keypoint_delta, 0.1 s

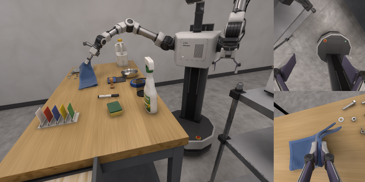R -436 277 1128, -61 71 -34, -19 28 94, 5. L 477 292 752, 0 100 0, -83 0 55, 96. Camera 1339, -3 45 89, 100 7 0

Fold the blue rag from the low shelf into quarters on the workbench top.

R495508522491512538493502531 L500500500500500500500500500
